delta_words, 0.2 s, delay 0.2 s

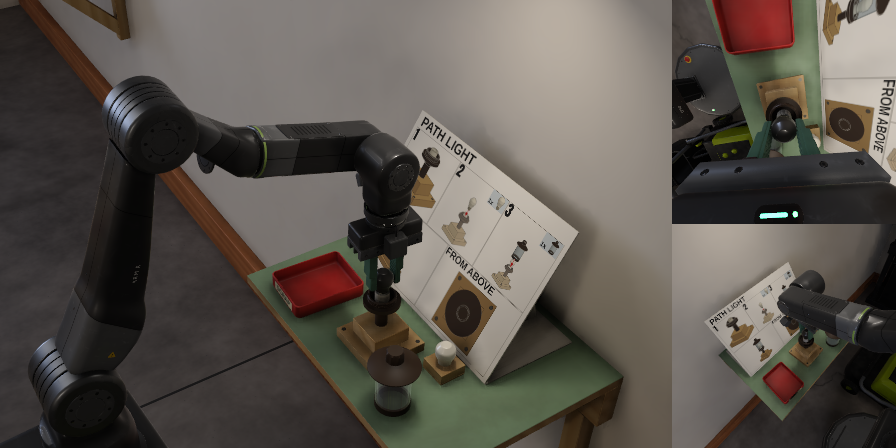R 80 1016 1142, 0 100 0, 90 0 44, 33. Camera 1167, 0 62 78, 100 0 0

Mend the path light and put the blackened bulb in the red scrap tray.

R left 1 ccw 50 close 8
